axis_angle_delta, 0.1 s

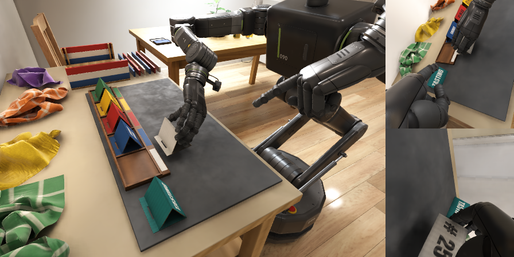R 607 70 806, 72 -2 -70, 1 100 -2, 90, tips 15 -5 125, 21 102 126, 4 98 126, -13 96 122, -28 96 106. L 463 330 949, -6 6 -100, -76 64 9, 0, tips 26 -83 87, 27 -144 97, 5 -40 64, -10 -38 58, -21 -38 54. Base. Camera 812 517 1162, -40 -71 -58, -88 48 2

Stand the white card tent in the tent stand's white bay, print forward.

right position: 3.9 3.2 0.0; rotation: 0.11 -0.68 -0.72 0.4; gripper: 8.7; thumb: 0.0 0.2 0.1; index: 0.0 0.0 0.0; middle: 0.0 0.0 0.0; ring: 0.0 0.0 0.0
left position: 0.0 0.0 0.0; thumb: 0.0 0.0 0.0; index: 0.0 0.0 0.0; middle: 0.0 0.0 0.0; ring: 0.0 0.1 0.1; little: 0.0 0.0 0.0
base: 0.0 0.0 0.0
